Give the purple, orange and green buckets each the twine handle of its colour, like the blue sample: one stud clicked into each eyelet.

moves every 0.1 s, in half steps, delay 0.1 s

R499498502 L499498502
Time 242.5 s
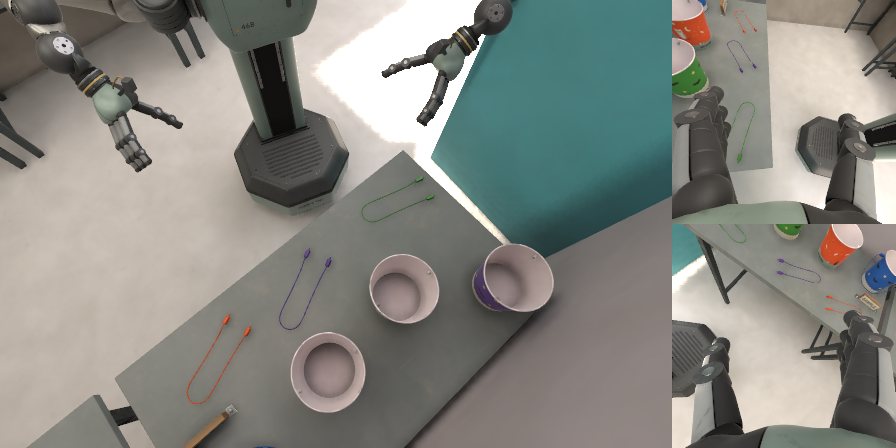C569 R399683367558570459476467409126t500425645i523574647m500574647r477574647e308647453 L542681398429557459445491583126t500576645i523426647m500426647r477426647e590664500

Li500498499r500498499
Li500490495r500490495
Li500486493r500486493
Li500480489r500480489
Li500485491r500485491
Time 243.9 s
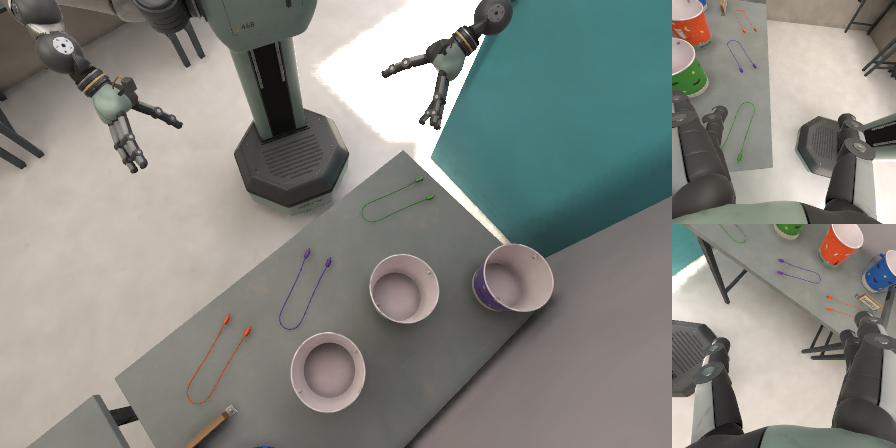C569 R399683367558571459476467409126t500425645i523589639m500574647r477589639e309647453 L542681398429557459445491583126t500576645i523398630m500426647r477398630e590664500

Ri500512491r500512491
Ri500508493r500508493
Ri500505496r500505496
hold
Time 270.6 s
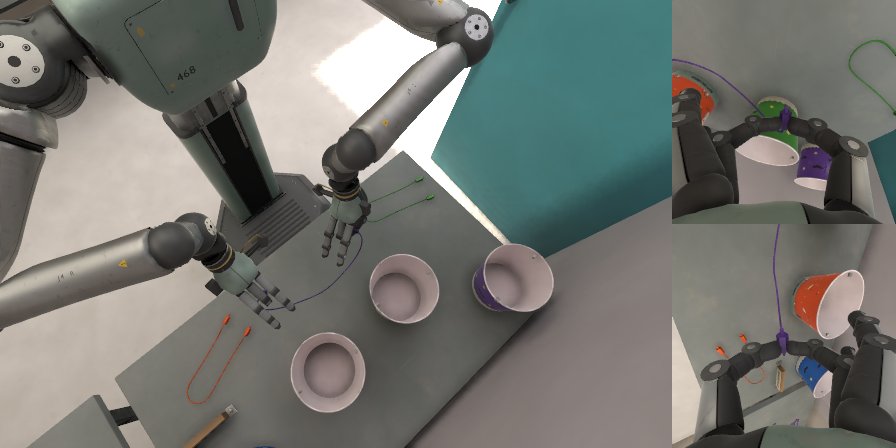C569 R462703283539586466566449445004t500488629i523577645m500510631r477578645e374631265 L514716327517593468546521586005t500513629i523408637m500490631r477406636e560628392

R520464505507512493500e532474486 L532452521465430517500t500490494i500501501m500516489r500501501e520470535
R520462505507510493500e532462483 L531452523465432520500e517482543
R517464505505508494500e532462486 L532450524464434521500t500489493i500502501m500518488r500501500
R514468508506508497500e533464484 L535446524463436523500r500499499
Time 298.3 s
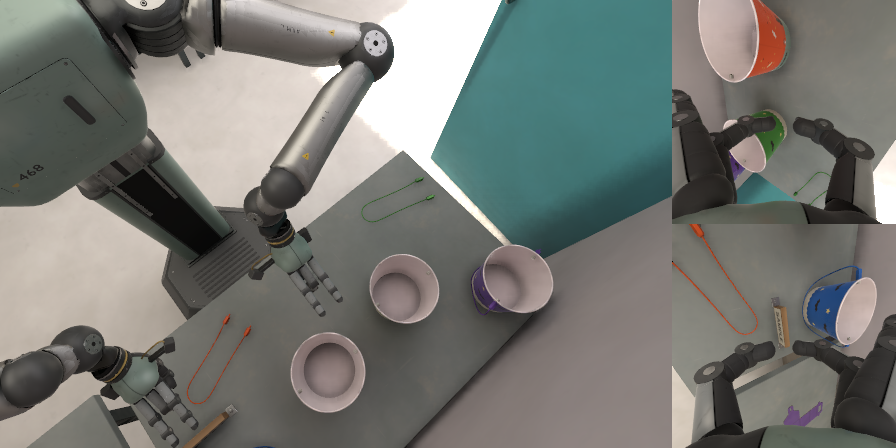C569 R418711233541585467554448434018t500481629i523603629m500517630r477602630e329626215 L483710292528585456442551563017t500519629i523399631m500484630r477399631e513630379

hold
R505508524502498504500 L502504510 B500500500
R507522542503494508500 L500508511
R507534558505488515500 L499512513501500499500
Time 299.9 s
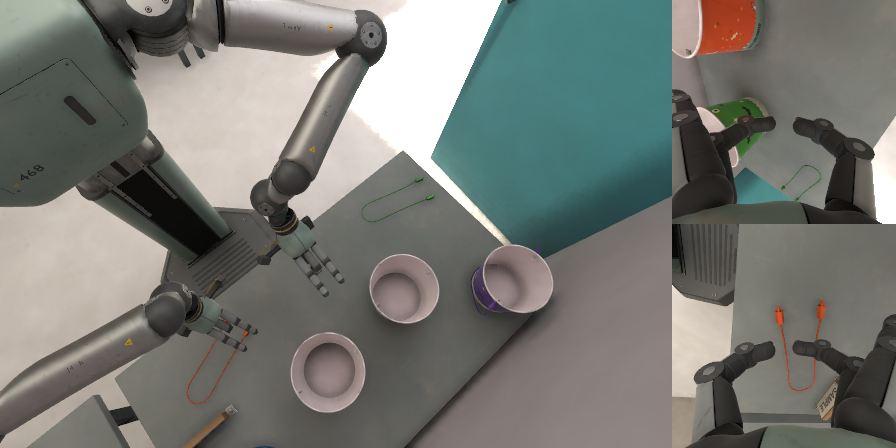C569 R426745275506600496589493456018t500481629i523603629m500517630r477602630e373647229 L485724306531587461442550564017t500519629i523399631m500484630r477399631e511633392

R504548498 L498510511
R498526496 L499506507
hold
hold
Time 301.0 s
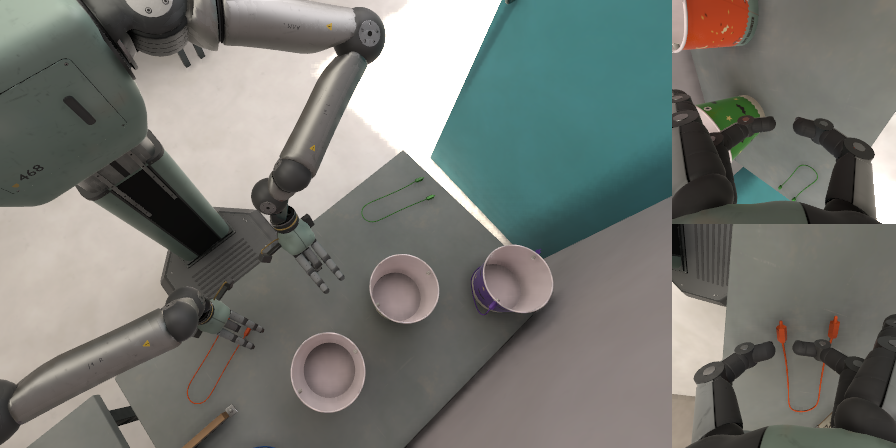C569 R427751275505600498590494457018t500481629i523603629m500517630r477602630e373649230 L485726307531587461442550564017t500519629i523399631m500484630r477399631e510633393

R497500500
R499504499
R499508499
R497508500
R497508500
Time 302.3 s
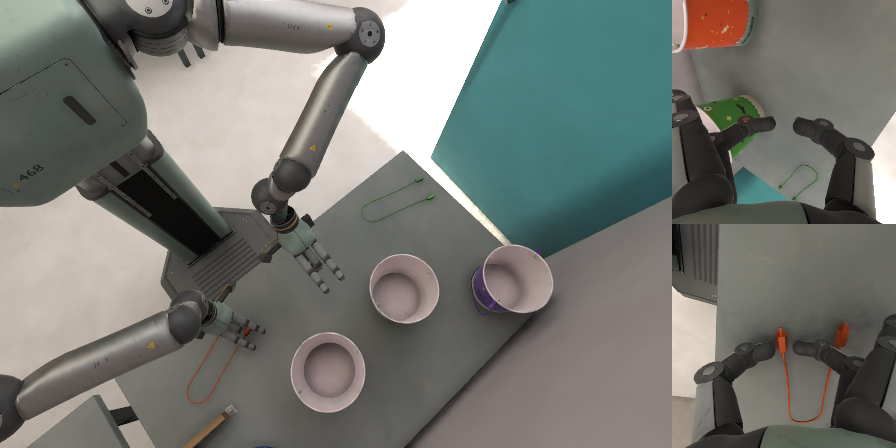C569 R427757274505600498590494457018t500481629i523603629m500517630r477602630e373652232 L485726307531587461442550564017t500519629i523399631m500484630r477399631e510633393

R497506500
R497506500
R497498500
hold
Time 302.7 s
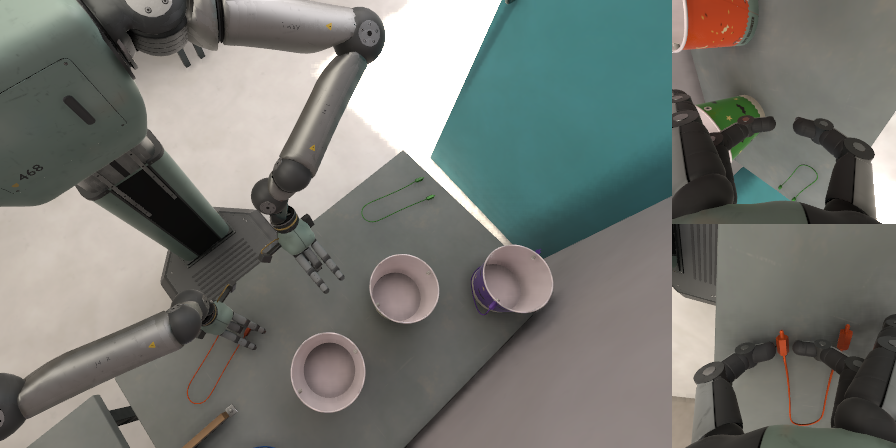C569 R427758274505600498590495457017t500482628i523603629m500517630r477602630e373652232 L485726307531587461442550564017t500519629i523399631m500484630r477399631e510633393

hold
hold
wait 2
Rt500503500m500497500r500501499
Rt500504500m500495500
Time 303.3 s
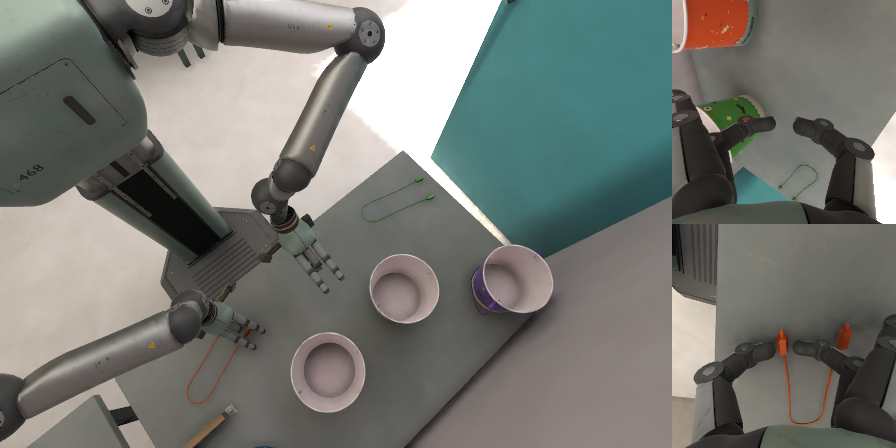C569 R427758274505600498590494457017t500482629i523603629m500516630r477602630e373652232 L485726307531587461442550564017t500519629i523399631m500484630r477399631e510633393

Rt500504500
Rt500504500m500495500
Rt500503500m500495500
Rt500499500m500499500
Rt500501498i500497503m500496497r500500499
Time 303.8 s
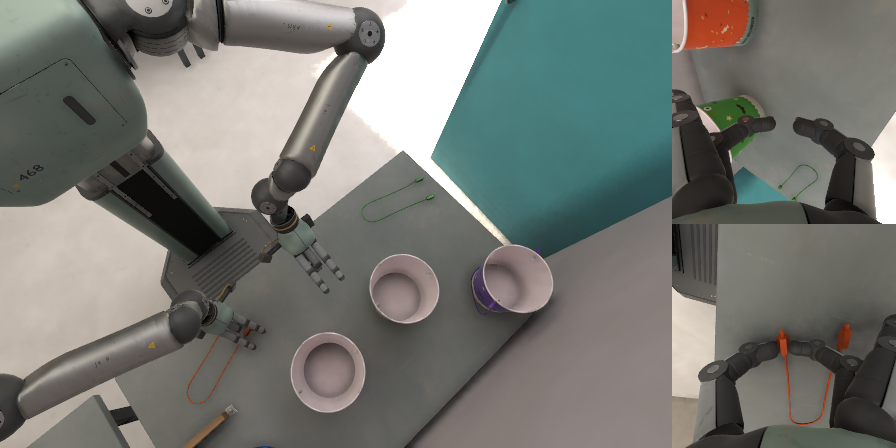C569 R427757274505600498590494457008t500486629i523603629m500512631r477601631e373652232 L485726307531587461442550564017t500519629i523399631m500484630r477399631e510633393

R499502499i500494505r500498502
Rt500503498m500495497r500497502
Rt500503499i500496504m500496499r500498501
Ri500495504r500499501
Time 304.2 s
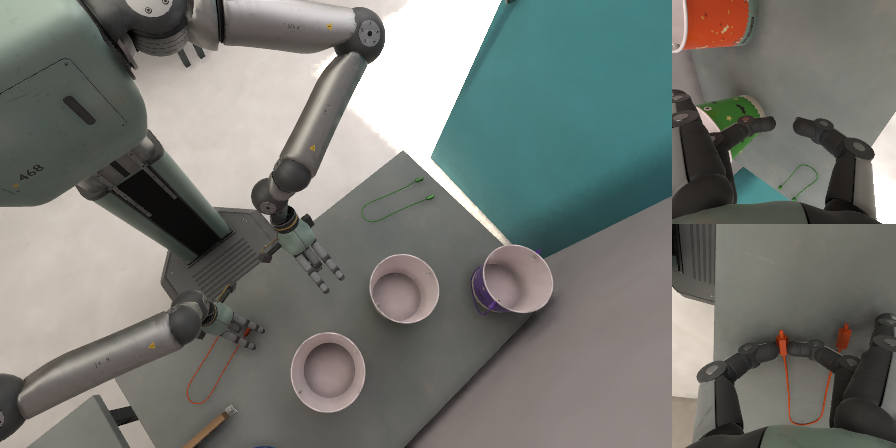C569 R427758274505600498590494456007t500486628i523597634m500510629r477597634e373652232 L485726307531587461442550564017t500519629i523399631m500484630r477399631e510633393

Rr500495504
hold
R497502500r500498501
hold
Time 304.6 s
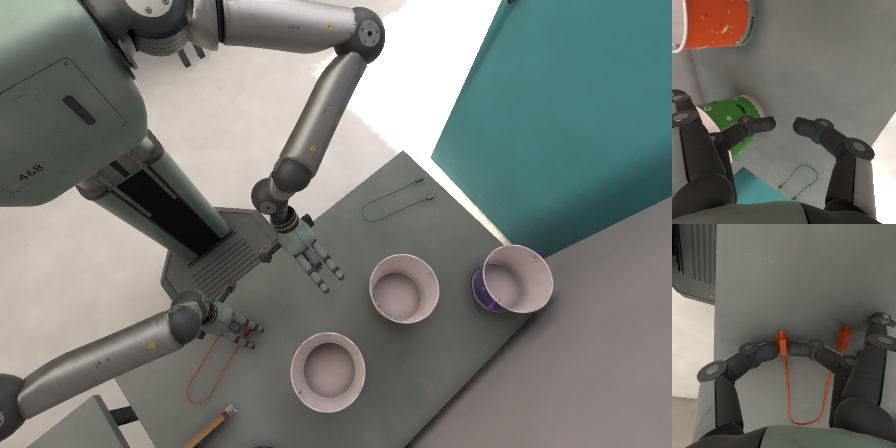C569 R427758274505600498590494457007t500486628i523594637m500511630r477593637e373652232 L485726307531587461442550564017t500519629i523399631m500484630r477399631e510633393

Rr500499500
Rr500497502
R497494500499500499500i500501499r500499501 L491500495504508498500
R497480500497500497500r500502499 L477506481512524492500
R491464492494500495500i500502498m500496498r500503498 L465512468522542488500
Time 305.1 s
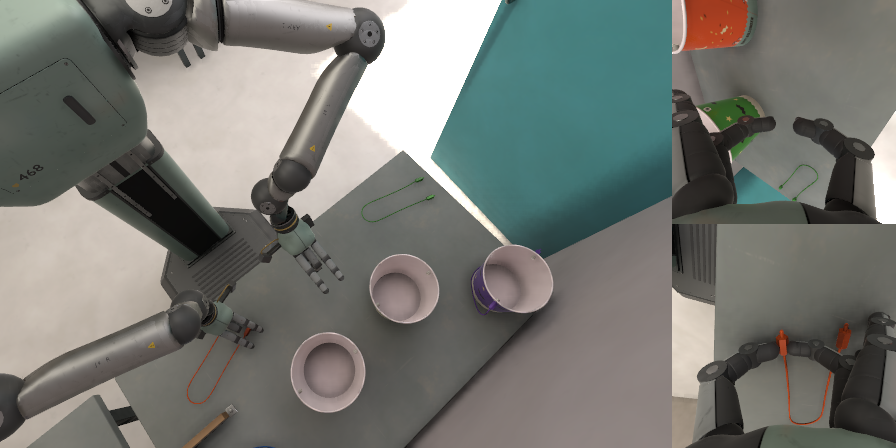C569 R427757274506600497590493457006t500486628i523594637m500510630r477592637e372652232 L484726307530587462445549568017t500519629i523399631m500484630r477399631e511634389

R481450480491500492500t500503499m500495498r500503498 L457514461529556486500
R469444463487500491500t500504499m500494497 L456512459532564486500e500510397
R457442447482500487500m500493497r500501499 L459512462532566486500e497502400
R448446436479500484500t500505498m500492496 L463512466528566487500e493496413
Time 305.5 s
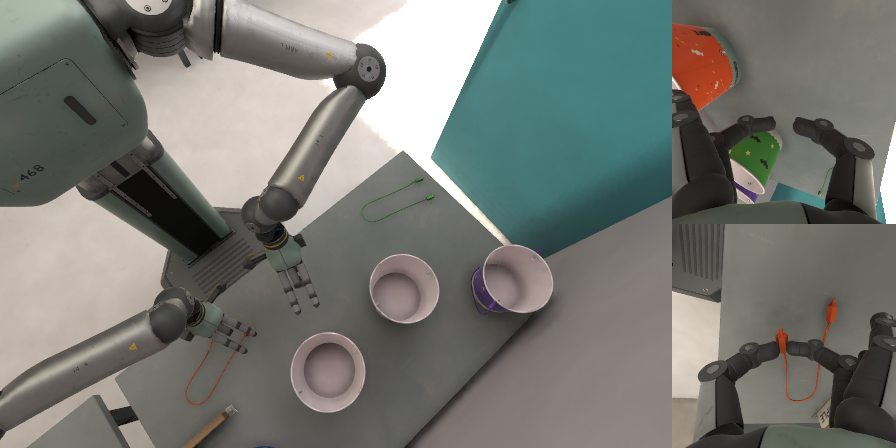C569 R423746268512599489589484458006t500487628i523595635m500510630r477596635e364646225 L475729298524592469485536592017t500519629i523399631m500484630r477399631e510637368

R442450427477500481500t500506497i500499501m500491495r500499500 L463512469528568490500
R440454426475500483500m500490495r500499501e408458464 L465510470527568492500
R439454422477502484500t500507497m500489494r500499501e397448468 L466510469525570490500
R442458425479502484500e387444478 L468510470522570493500
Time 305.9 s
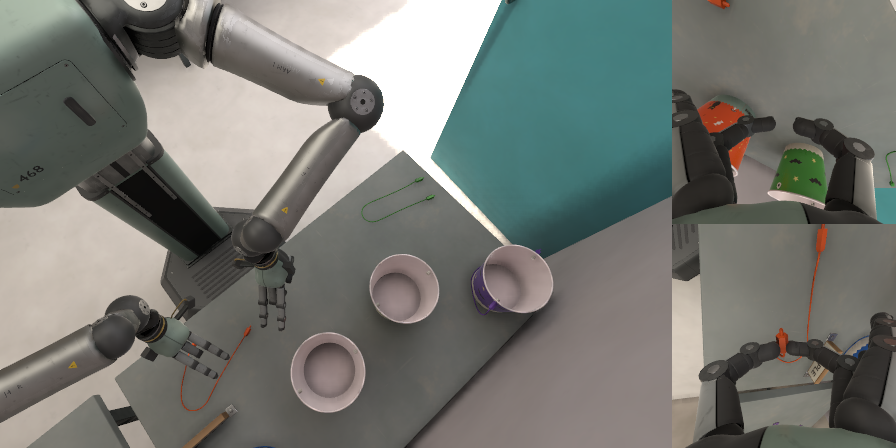C569 R411735252525593472586465462005t500487629i523595636m500510631r477595635e343636217 L468732292517596477536516592017t500519629i523399631m500484630r477399631e508636352

R445460430482500487500t500508496i500499501m500488493r500498501 L469510472522570496500
R454464438487500491500t500508495i500498501m500487492 L468510473521570498500
R464470451m500486491 L468510470518572498500
R476478467 L468510470517572499500
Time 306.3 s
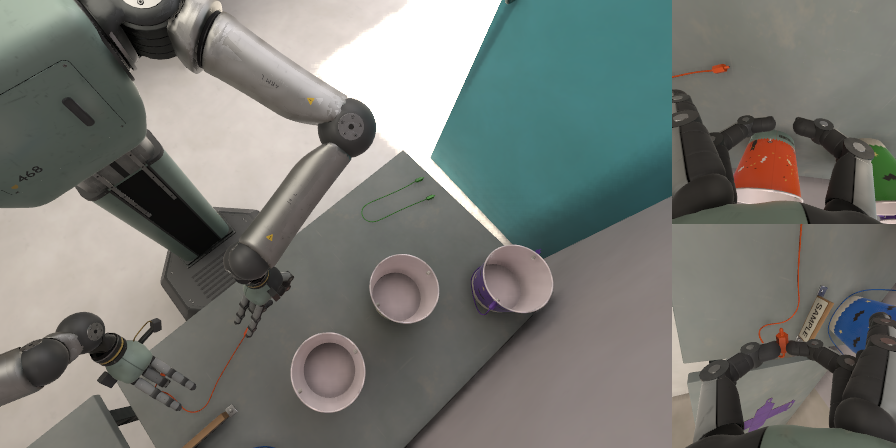C569 R399727237532587462582454466005t500487629i523593637m500510631r477593637e322625216 L461735285510598485579501561017t500519629i523399631m500484630r477399631e504634340

R488490486t500509494i500499501m500485490r500499501 L468512470517572502500e474488443
Rt500510494m500484489 L468514470516572504500e471486443
L467514467512572505500
Rt500511493i500498501m500482488r500498501 L463518466510572507500
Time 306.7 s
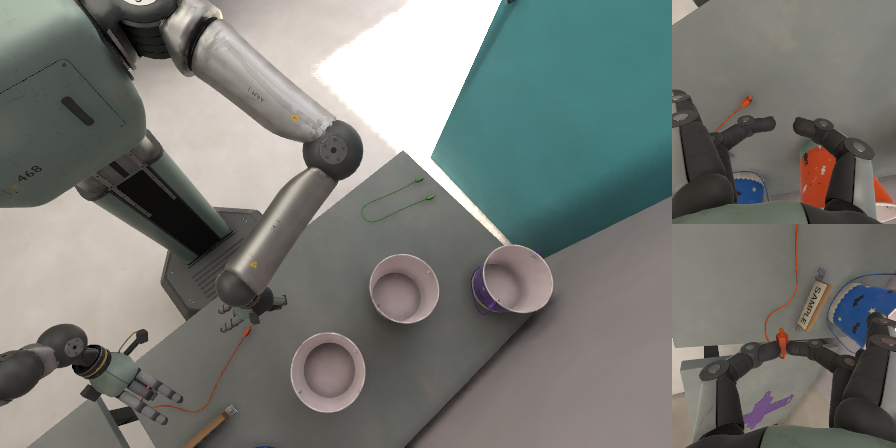C569 R397726233533587462582454466005t500487629i523592638m500510631r477592637e318623216 L453738278503600494599498511017t500519629i523399631m500484630r477399631e497632328

R500498503 L459522465512572508500
Ri500498501m500481487r500498501 L457528464509564508500
Rt500512492m500481486 L460538463503544506500
L468546473502524504500
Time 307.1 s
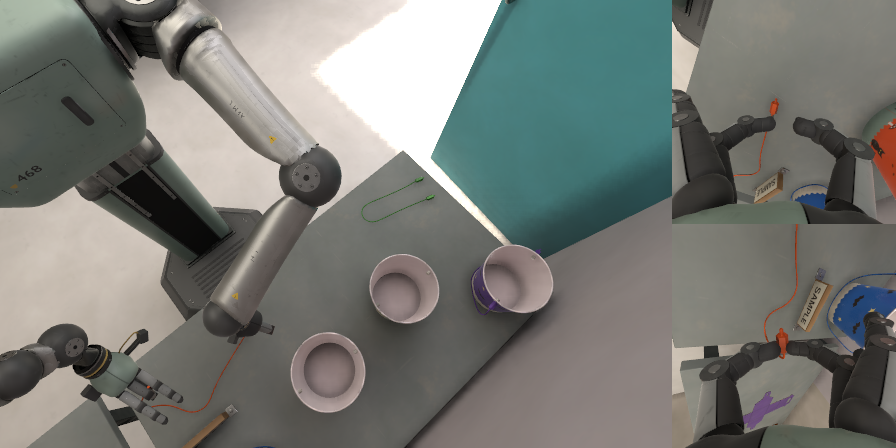C569 R397726233533587462582454466005t500487629i523590639m500510631r477590638e318623216 L445744270495600502593505463017t500519629i523399631m500484630r477399631e486634317

Rt500513491i500499501m500479485r500498501 L482544487
L494534497
Rt500514491i500498501m500478484r500498501 L500516503499500499500
L500502503
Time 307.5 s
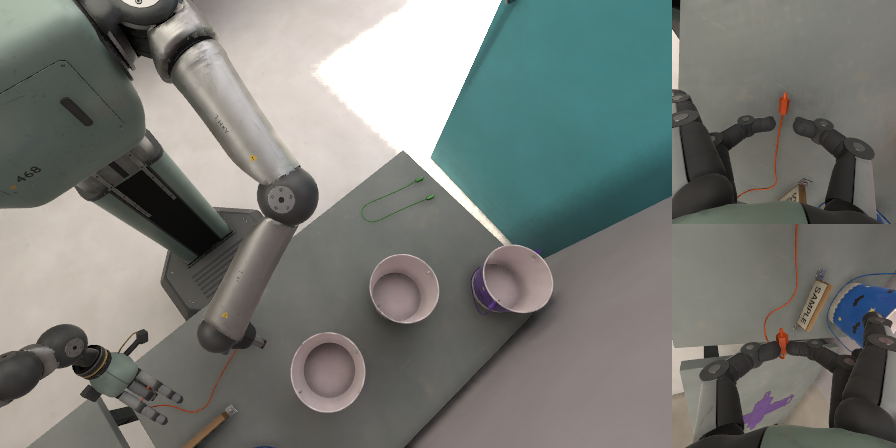C569 R397726233533587462582454466005t500487629i523589639m500510631r477588639e318623216 L441752267494600503590506457017t500519629i523399631m500484630r477399631e481638314

Rt500515490i500498501m500477482r500499501
hold
Rt500515489i500499501m500476481r500498501
hold
R502498504t500516489i500498501m500474480r500498501 L503498506
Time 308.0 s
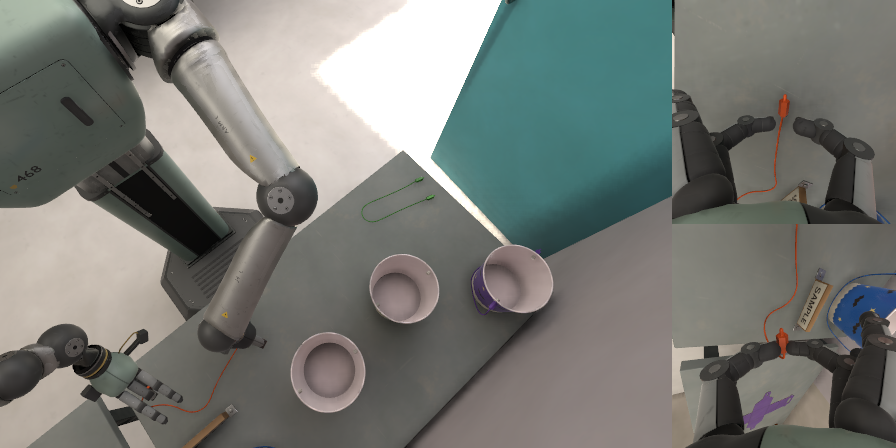C569 R397726233533587462582454466004t500488629i523587641m500510631r477586641e318623216 L441753267495600503590506457017t500519629i523399631m500484630r477399631e481638314

hold
Rt500517487i500498501m500473478r500499501
hold
Rt500518487i500499501m500472477r500498501
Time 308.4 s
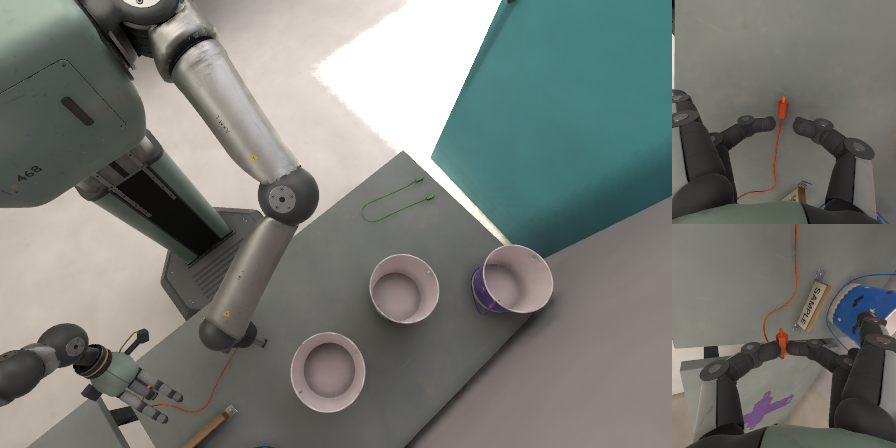C569 R398725233533587462582454466004t500488629i523584642m500510631r477585642e319624216 L441753267495600503590506457017t500519629i523399631m500484630r477399631e482638315

hold
Rt500518486i500498501m500471475r500498501
hold
Rt500519485i500498501m500470474r500499501 L500502503500502500500
L499506504
Rt500520484i500498501m500470472r500498501 L499508504500502500500
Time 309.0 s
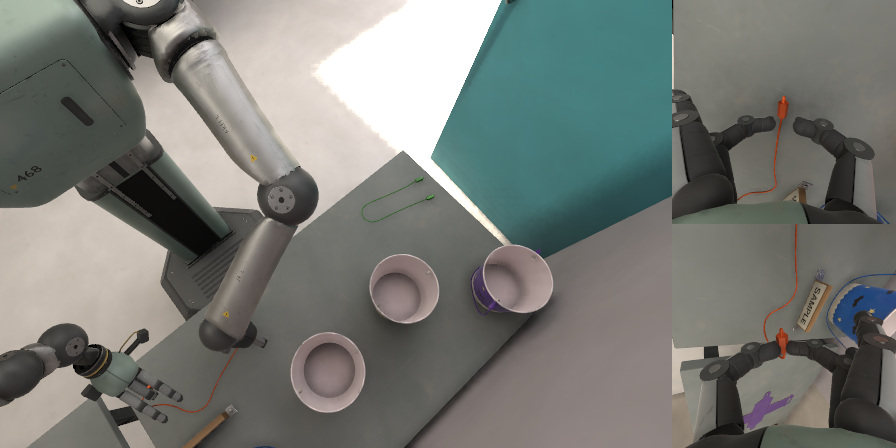C569 R398726233533587462582454466004t500488629i523582643m500509631r477583643e319624216 L441753267495600503590506456017t500519629i523399631m500484630r477399631e481639315

L499508504500504500500
Rt500521484m500469471r500498501 L499508504500504500500
L500508503500504500500
Rt500521483i500498501m500468470r500498501 L500508503
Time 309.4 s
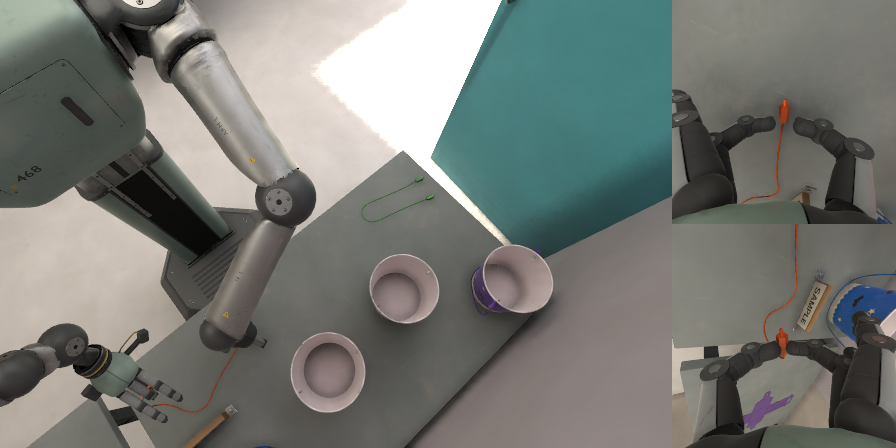C569 R397725233533587462582454466004t500488629i523581644m500510631r477581644e319624216 L441755268495600503589506454017t500519629i523399631m500484630r477399631e480640314

Rt500522482m500467468 L500508503
L500508503
L500508503
L499508501
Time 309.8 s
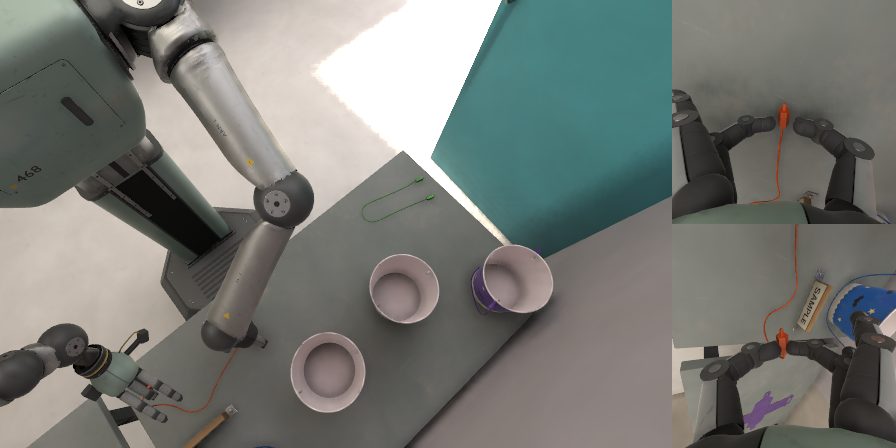C569 R397726233533587462582454466004t500488629i523579645m500510631r477579644e319624216 L441758268495600503588506454017t500519629i523399631m500484630r477399631e479641314

L499506501
Ri500498500r500498501 L500506503
L500506503
L500498503
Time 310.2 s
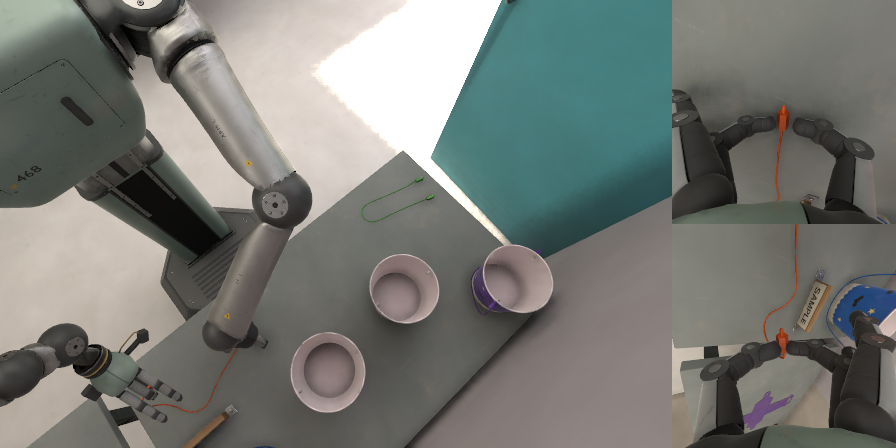C569 R397725234533587462582454466004t500488629i523577645m500510631r477578645e319624216 L441759267495600503588506454017t500518628i523399631m500484630r477399631e479642314

hold
L500498503
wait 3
Lt500498500i500498498m500502500r500498498
Lt500495500m500505500
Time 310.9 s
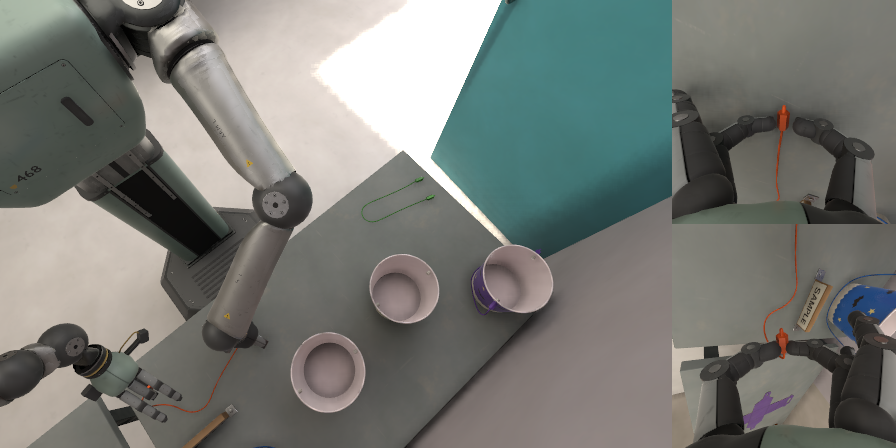C569 R397725234533587462582454466004t500488629i523577645m500510631r477578645e319624216 L441758268495600503588506454017t500518629i523399631m500484630r477399631e479642314

hold
Lt500496500m500505500
Lt500496500m500505500
Lt500500499i500498498m500502499
L500500503t500499498i500500499m500504497r500500499
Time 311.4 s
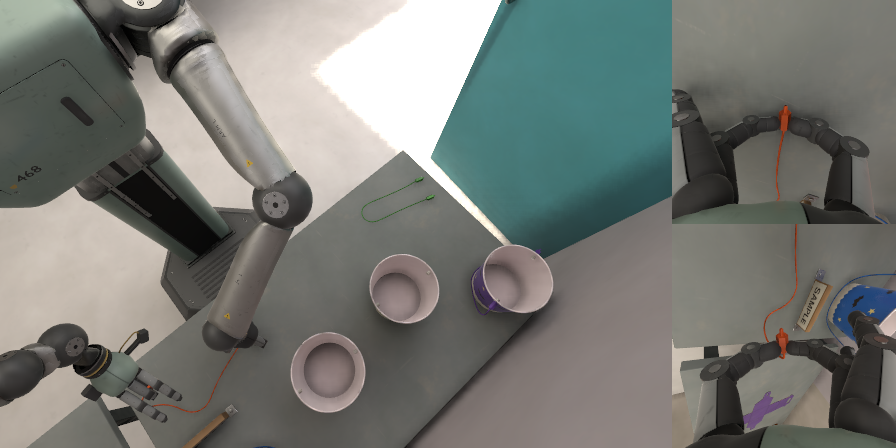C569 R397725233533587462582454466004t500488629i523577645m500510631r477578645e319624216 L441758268495600503588506454008t500514629i523400631m500488631r477400632e479641314

Li500502501r500501501
Lt500497498i500502501m500505497r500502502
L500500503m500505498
Lt500497499i500498499r500501501
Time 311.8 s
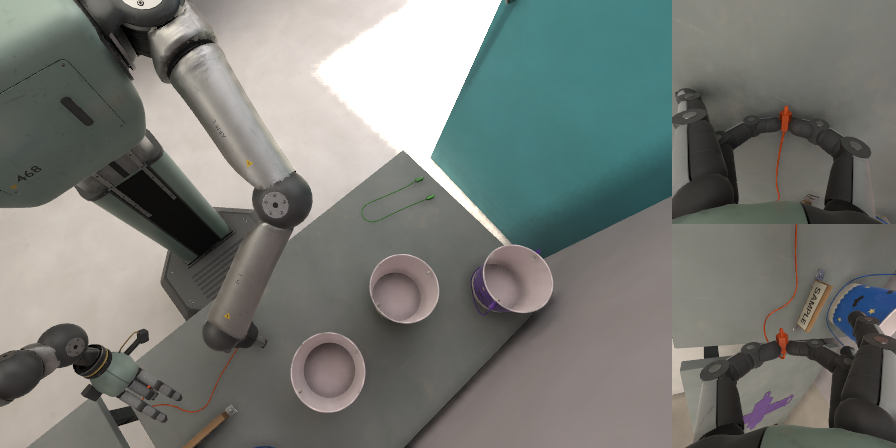C569 R397726233533587462582454466004t500488629i523577645m500510631r477578645e319624216 L441759268495600503588506454007t500514628i523406636m500489630r477403634e479642314

hold
Lm500504499r500501501
hold
Li500501500
hold
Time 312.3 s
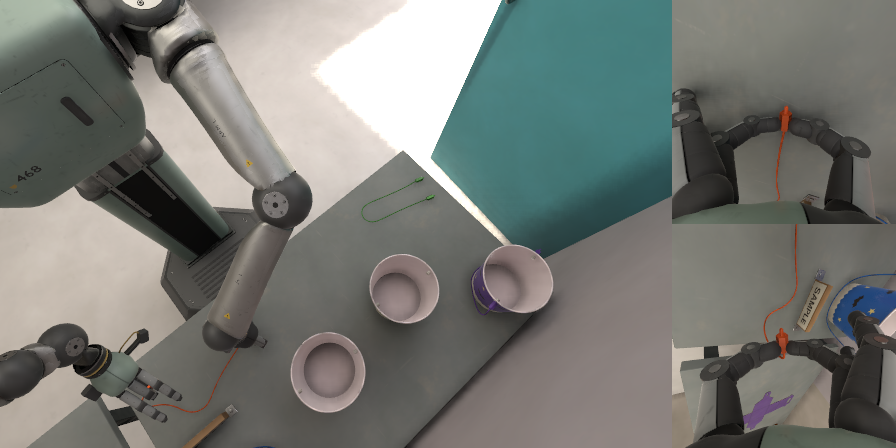C569 R397726233533587462582454466004t500488629i523577645m500510631r477578645e319624216 L441759268495600503588506454007t500514628i523404635m500489630r477404635e479642314

Li500503502
R503498503 L500496503i500503502
R513496504500502500500 L500484503i500501501r500499499
R524492506501504499500 L503466503i500498499m500504498r500498498
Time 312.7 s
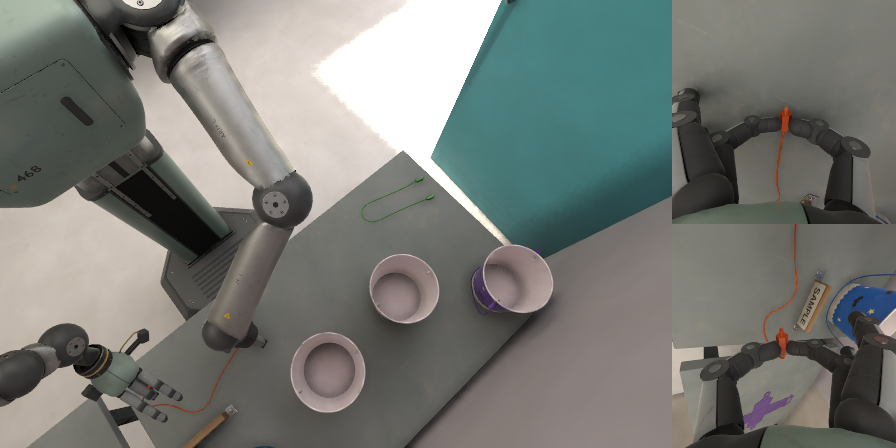C569 R399725234533587462582454465004t500488629i523577645m500510631r477578645e320624216 L441757268495600503588506454006t500514628i523407637m500490630r477404635e480641314

R536490508501506496500 L513448504t500497499m500505498
R543490510501508496500 L527436506499496499500t500496499m500506497
R549488509501510496500 L544428508494476497500i500499499m500507496
R556488510503512494500e571514494 L563424509490452496500t500495498m500508496
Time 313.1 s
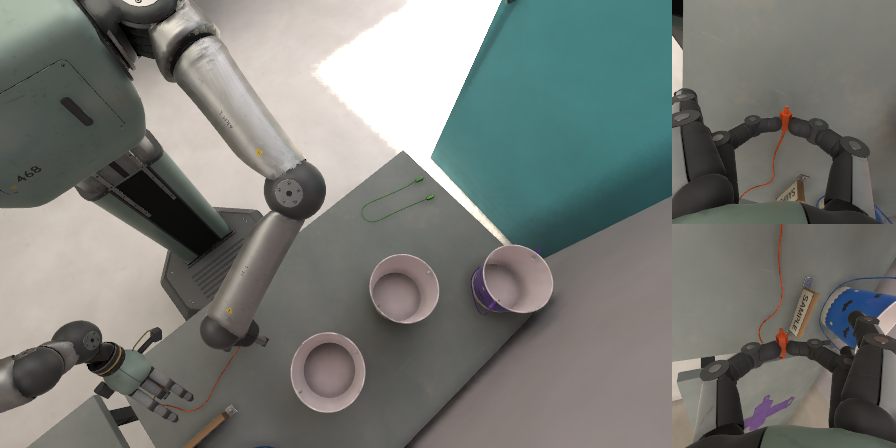C569 R407723235533586461578452460004t500488629i523577645m500510631r477578645e330627215 L446744268496600501592504460005t500513629i523404635m500490630r477405636e488634318

R561486513503514494500 L571428511486436495500t500494497m500509495
R564484513504514493500 L570438513483430498500i500501501m500510495r500497497
R566486514505516491500 L568444511482428499500t500493497i500502501m500511494e551482566
R566486511505518491500 L565450509480426501500e544484565
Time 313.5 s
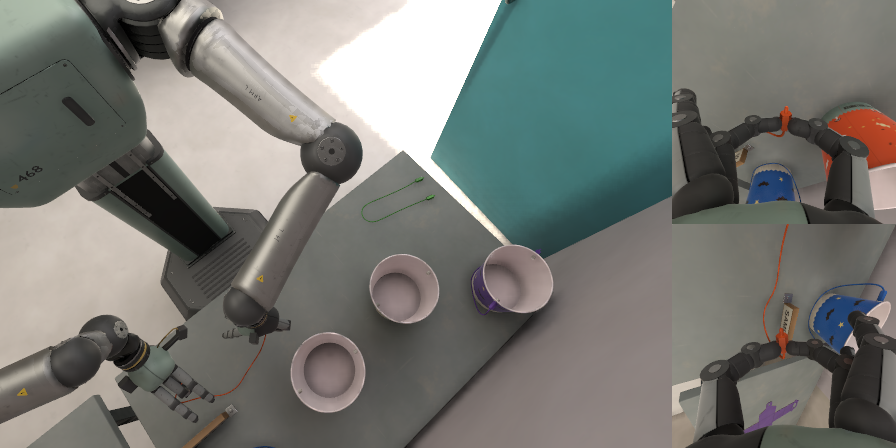C569 R421721237534586461571450450004t500488629i523577645m500510631r477578645e346631215 L462731270501599488599500510005t500513629i523405635m500490631r477406637e502628333

R566486511505518491500 L563454509478426504500t500493496m500512493r500496497e538490568
R566486511505518491500e571508514 L564460510478428507500t500492495i500501501m500513492r500496497e536494571
R564484513504518490500e569506517 L566464511478430509500e529496572
R566484511504518490500e564508518 L566468511475430512500t500491495i500502501m500515491r500499499e523498575
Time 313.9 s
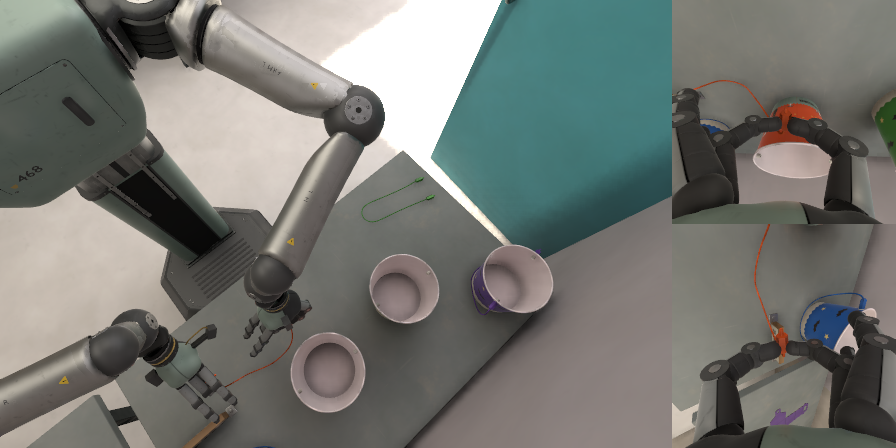C569 R436718239534585459559447439004t500488629i523577645m500510631r477578645e361634218 L477722271508596474579510560005t500513629i523406636m500490631r477404635e510626348

R566486511504518490500e557508517 L567472510474430514500
R565486509504516490500e552512523 L568476508472430515500t500490494i500502501m500516489
R567486504505516491500e543518524 L570478510471432520500m500517489r500502501
R564490499504516493500e538522524 L571484511471434522500
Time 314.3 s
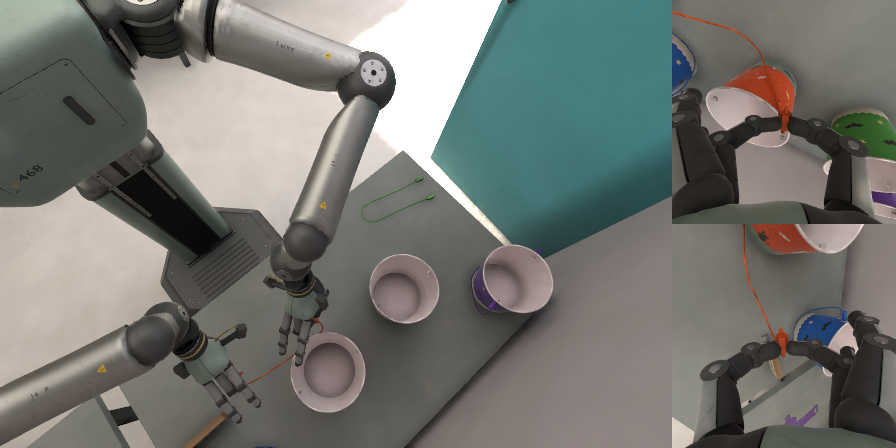C569 R451715240534584458547446430004t500488629i523577645m500509631r477578645e372636223 L492716272513591461537532587004t500513629i523409638m500490631r477405635e513627365

R563492493504514493500 L577486508468434523500t500489493i500501501m500518487r500504503
R560496490504512493500 L581490504467436524500m500519487r500505503
R553498484501508493500 L586494495467438527500
R544500478500506494500e515508511 L586496481469442528500t500488492i500502501m500520486r500503502
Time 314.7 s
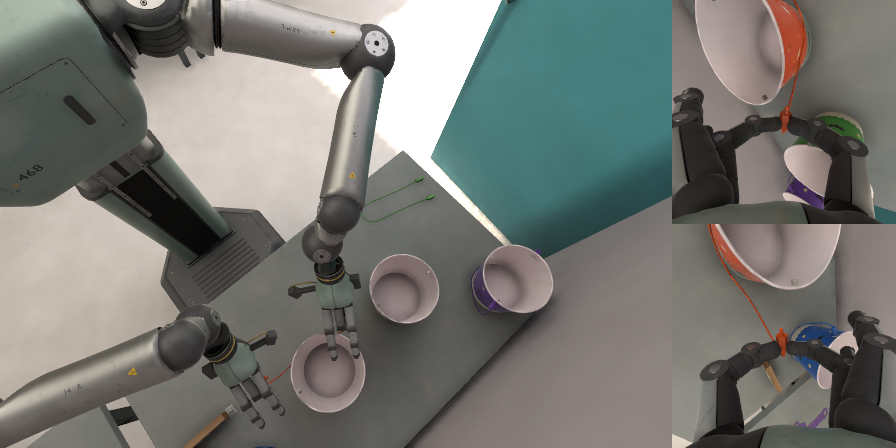C569 R464715238534584457538446425004t500488629i523577645m500509631r477578645e380638227 L510715273519583448485555582004t500513629i523410638m500490631r477410639e513629380

R534504474e505516510 L569502463473452524500
R526506475e499520510 L552506450478464518500t500487491i500502501m500521484r500502501
R520504478501500499500e499516507 L529508448488482510500
R513504482e499510504 L514506458494494503500t500486491i500501501m500522483r500502501
